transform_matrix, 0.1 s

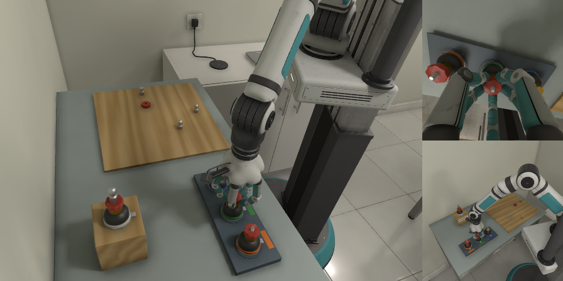R 325 489 79, 0 0 -100, -28 -96 0, 30, tips 0 -23 146, 21 -7 146, 14 19 146, -13 18 146, -21 -7 146. Base. Camera 410 991 668, -2 -77 -64, -100 -5 8
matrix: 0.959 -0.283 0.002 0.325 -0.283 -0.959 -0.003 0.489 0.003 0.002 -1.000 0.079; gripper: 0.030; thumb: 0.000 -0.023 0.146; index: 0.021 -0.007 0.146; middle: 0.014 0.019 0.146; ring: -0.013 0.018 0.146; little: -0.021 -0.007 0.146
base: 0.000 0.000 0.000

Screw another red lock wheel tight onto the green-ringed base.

matrix: 0.966 -0.260 0.002 0.324 -0.260 -0.966 -0.003 0.489 0.002 0.003 -1.000 0.078; gripper: 0.016; thumb: 0.000 -0.024 0.146; index: 0.021 -0.007 0.147; middle: 0.014 0.019 0.147; ring: -0.013 0.018 0.147; little: -0.022 -0.007 0.146
